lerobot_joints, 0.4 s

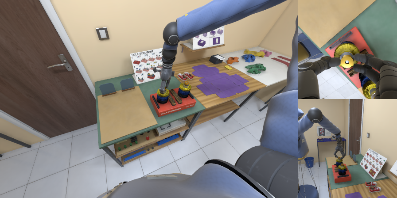R joints 129 39 -134 122 -60 16 -162, 657 -243 956, 0 1 -100, 85 -53 0, 33, tips 0 -28 159, 15 27 161, -15 26 160. Torso joints 636. Head -12 47. Camera 134 -23 1451, 67 -14 -73, -21 -98 0
{"j1.pos": 128.8, "j2.pos": 38.9, "j3.pos": -134.1, "j4.pos": 121.5, "j5.pos": -60.1, "j6.pos": 15.9, "j7.pos": -162.3, "grip.pos": 21, "thumb_x.pos": 0.0, "thumb_y.pos": -28.4, "thumb_z.pos": 158.6, "index_x.pos": 15.2, "index_y.pos": 26.9, "index_z.pos": 160.6, "middle_x.pos": -15.2, "middle_y.pos": 26.5, "middle_z.pos": 160.0, "t1.pos": 636.0, "pan.pos": -12.0, "tilt.pos": 46.9}

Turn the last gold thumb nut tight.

{"j1.pos": 128.3, "j2.pos": 39.3, "j3.pos": -133.0, "j4.pos": 121.5, "j5.pos": -61.1, "j6.pos": 15.8, "j7.pos": -161.8, "grip.pos": 19, "thumb_x.pos": 0.0, "thumb_y.pos": -28.8, "thumb_z.pos": 158.8, "index_x.pos": 15.2, "index_y.pos": 20.9, "index_z.pos": 160.5, "middle_x.pos": -15.2, "middle_y.pos": 21.5, "middle_z.pos": 160.0, "t1.pos": 634.9, "pan.pos": -12.0, "tilt.pos": 46.9}
